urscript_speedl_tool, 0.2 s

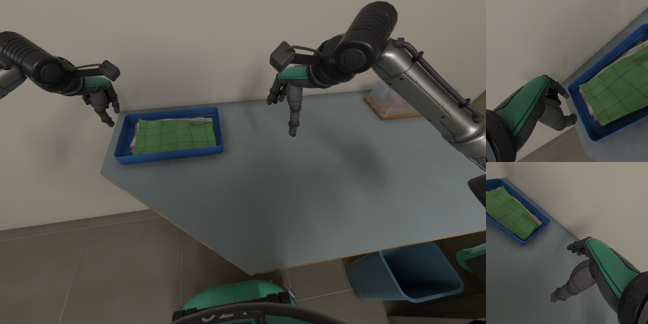R 95 292 364, -8 100 -2, -30 0 95, 96, tips 15 -12 123, 21 104 125, 4 106 125, -13 106 122, -28 104 102. L -344 349 420, -7 100 -1, 12 0 -99, 24, tips 15 -20 124, 15 -74 126, 6 -43 74, -10 -40 66, -21 -39 60. Base. Head -9 46. Camera 472, 1 80 61, 100 -2 0

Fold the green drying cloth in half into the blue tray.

speedl(in_tool([0.000, 0.000, 0.000, 0.00, 0.00, 0.00]), a=5) # right
rq_move(0) # right
set_thumb([0.000, 0.000, 0.000]) # right
set_index([0.000, 0.000, 0.000]) # right
set_middle([0.000, 0.000, 0.000]) # right
set_ring([0.000, 0.000, 0.000]) # right
set_little([0.000, 0.000, 0.000]) # right
speedl(in_tool([0.029, -0.051, 0.054, 0.00, 0.00, 0.00]), a=5) # left
rq_move(190) # left
set_thumb([0.000, 0.000, 0.000]) # left
set_index([0.000, 0.000, 0.000]) # left
set_middle([0.000, 0.000, 0.000]) # left
set_ring([0.000, 0.000, 0.000]) # left
set_little([0.000, 0.000, 0.000]) # left
set_base([0.000, 0.000, 0.00])
set_head([0.00, 0.00])
